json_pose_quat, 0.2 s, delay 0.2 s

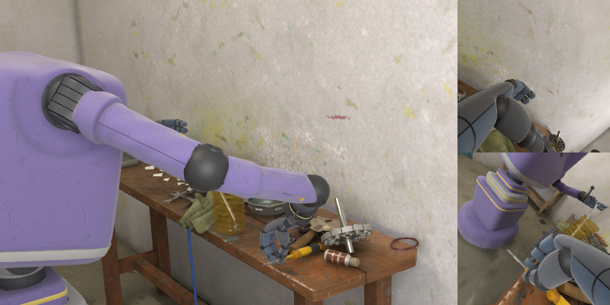R 493 -408 655, -1 0 -100, -26 97 0, 0, tips 17 29 106, 26 44 106, 7 44 106. L 522 163 849, 7 -100 1, -100 -7 -2, 83, tips 17 11 104, 26 -92 107, 7 -92 107. Camera -434 -1761 1369, 50 83 -27, 85 -53 -6
{"right": {"position": [0.493, -0.408, 0.655], "rotation": [0.004, 0.129, -0.992, 0.002], "gripper": 0.000, "thumb": [0.017, 0.029, 0.106], "index": [0.026, 0.044, 0.106], "middle": [0.007, 0.044, 0.106]}, "left": {"position": [0.522, 0.163, 0.849], "rotation": [0.479, 0.508, -0.485, 0.526], "gripper": 0.083, "thumb": [0.017, 0.011, 0.104], "index": [0.026, -0.092, 0.107], "middle": [0.007, -0.092, 0.107]}}

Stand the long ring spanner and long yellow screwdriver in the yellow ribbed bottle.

{"right": {"position": [0.471, -0.403, 0.726], "rotation": [0.094, 0.110, -0.990, -0.009], "thumb": [0.022, 0.065, 0.087], "index": [0.026, 0.022, 0.091], "middle": [0.007, 0.032, 0.099]}, "left": {"position": [0.522, 0.163, 0.848], "rotation": [0.480, 0.508, -0.485, 0.526]}}
